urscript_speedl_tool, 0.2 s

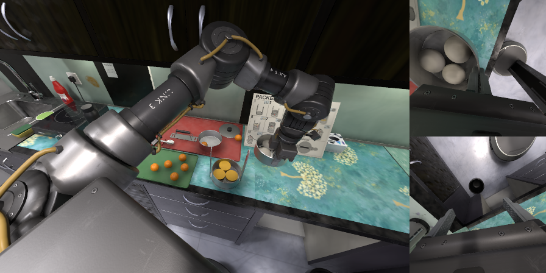R 605 331 -108, 0 100 0, -84 0 54, 110. L 264 457 339, 0 100 0, -21 0 -98, 3. Base. Head 33 44. Camera 657, 0 69 72, 100 0 0

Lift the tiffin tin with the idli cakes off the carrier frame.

speedl(in_tool([0.000, 0.000, 0.000, 0.00, 0.00, 0.00]), a=5) # right
rq_move(0) # right
speedl(in_tool([0.009, 0.001, 0.182, 0.00, -0.03, -0.12]), a=5) # left
rq_move(255) # left
set_base([0.000, 0.000, 0.00])
set_head([0.00, 0.00])
